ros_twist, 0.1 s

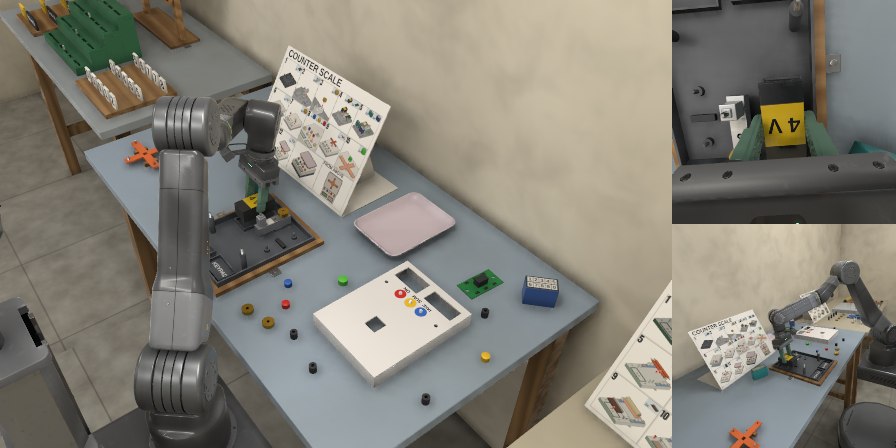R 457 405 60, -21 0 -98, 1 100 0, 44. Base. Camera -113 -708 1050, 45 61 -65, 80 -60 -1

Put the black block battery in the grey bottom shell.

twist: {linear: {x: -0.005, y: 0.006, z: -0.038}, angular: {x: -0.01, y: 0.00, z: -0.09}}
gripper: {position: 0.033}
cmd_vel: {linear: {x: 0.000, y: 0.000}, angular: {z: 0.00}}
